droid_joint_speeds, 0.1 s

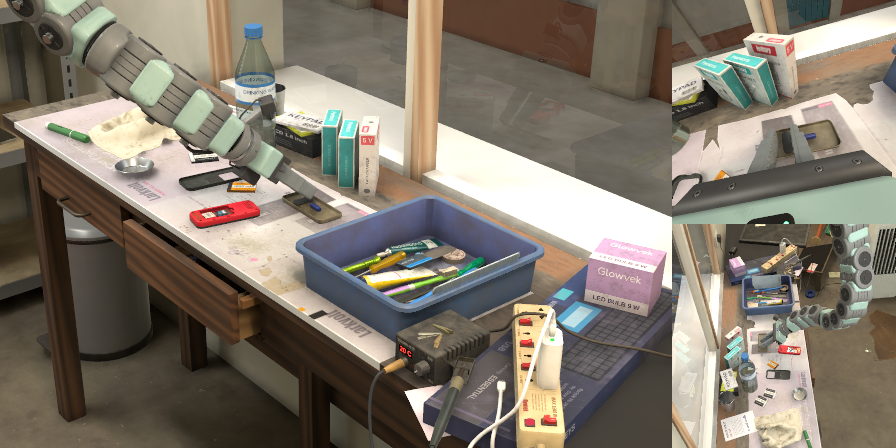R joints 61 -10 -9 22 41 -16 84, 457 -57 33, 75 -4 -67, -6 -100 0, 24. Torso joints 512. Camera -602 -1463 822, 56 70 -44, 78 -63 0

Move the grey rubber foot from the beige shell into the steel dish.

[0.00, 0.01, 0.03, -0.02, 0.09, 0.02, -0.05, 0.79, 0.000]
